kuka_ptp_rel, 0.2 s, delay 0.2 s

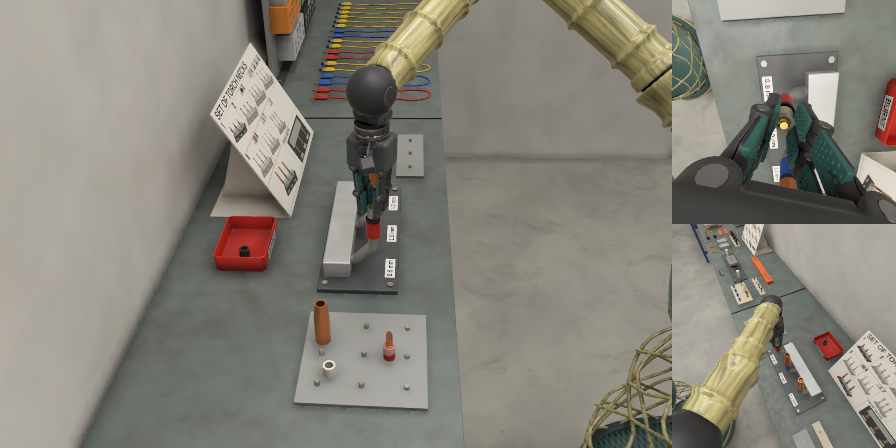R joints 135 37 45 104 -58 -70 -13, 727 -195 170, 0 0 -100, 88 -48 0, 18. Torso joints 533. Base. Camera 825 869 879, -2 -82 -58, -100 6 -5

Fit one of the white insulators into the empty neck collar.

GRIP(12.7)
